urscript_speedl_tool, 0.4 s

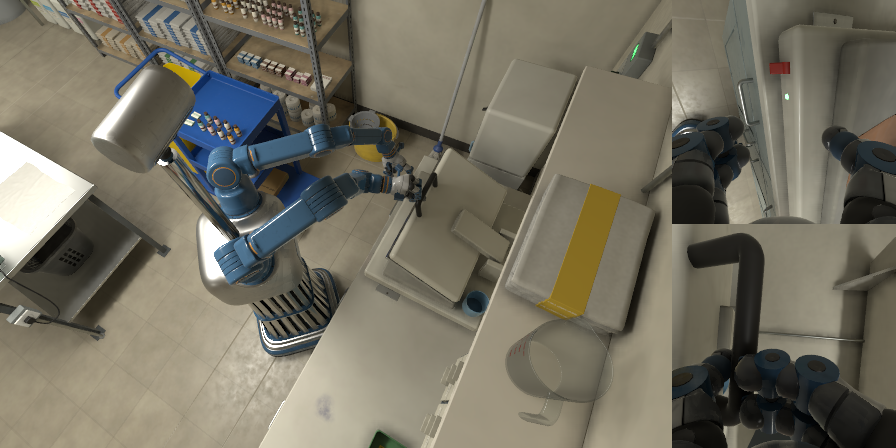R 200 1068 646, 98 16 -12, 16 -99 -5, 10, tips 0 -52 117, 15 -20 88, -18 -19 87. L 159 1345 908, 40 89 -23, 77 -46 -45, 66, tips 0 45 116, 15 -43 117, -15 -43 117. Camera 2383, -8 89 45, 100 9 0

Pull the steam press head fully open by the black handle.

speedl(in_tool([-0.024, 0.080, 0.052, 0.05, 0.05, 0.02]), a=5) # right
rq_move(254) # right
set_thumb([0.000, 0.000, 0.000]) # right
set_index([0.000, 0.000, 0.000]) # right
set_middle([0.000, 0.000, 0.000]) # right
speedl(in_tool([0.000, 0.000, 0.000, 0.00, 0.00, 0.00]), a=5) # left
rq_move(109) # left
set_thumb([0.000, 0.000, 0.000]) # left
set_index([0.000, 0.000, 0.000]) # left
set_middle([0.000, 0.000, 0.000]) # left
